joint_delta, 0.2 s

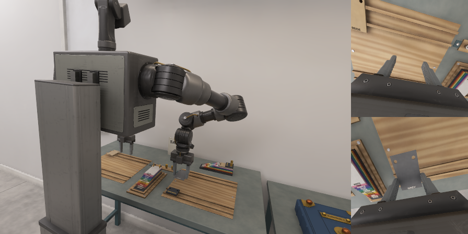R joints 75 33 -118 127 -67 -32 -2, 323 -229 951, 0 0 -100, 6 -100 0, 57. L joints 82 27 -123 108 -56 -18 -9, 420 210 937, 0 0 -100, 6 -100 0, 68. Torso joints 935. Base. Camera -495 -549 1437, 89 41 -21, 43 -90 7

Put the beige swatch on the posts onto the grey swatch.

R501397518464473525580490 L512577489478522524402500 T499 B500500500
